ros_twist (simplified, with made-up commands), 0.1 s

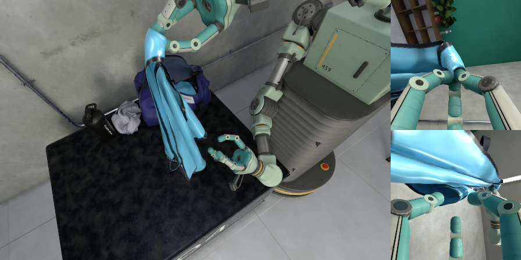R 609 -7 324, 58 -51 64, -48 43 77, 39, tips 0 -28 147, 24 14 146, -24 14 146. L 679 -68 682, 99 8 -14, 11 32 94, 0, tips 0 5 147, 5 -9 146, -4 -4 148. Camera 766 204 834, -22 -50 -83, -85 52 -9

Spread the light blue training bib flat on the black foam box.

right_twist: {linear: {x: 0.000, y: 0.000, z: 0.000}, angular: {x: 0.00, y: 0.00, z: 0.00}}
right_gripper: {position: 0.040}
right_thumb: {thumb_x: 0.000, thumb_y: 0.000, thumb_z: 0.000}
right_index: {index_x: 0.000, index_y: 0.000, index_z: 0.000}
right_middle: {middle_x: 0.000, middle_y: 0.000, middle_z: 0.000}
left_twist: {linear: {x: -0.004, y: 0.001, z: 0.000}, angular: {x: 0.00, y: 0.00, z: 0.00}}
left_gripper: {position: 0.051}
left_thumb: {thumb_x: 0.000, thumb_y: 0.000, thumb_z: 0.000}
left_index: {index_x: 0.000, index_y: 0.000, index_z: 0.000}
left_middle: {middle_x: 0.000, middle_y: 0.000, middle_z: 0.000}
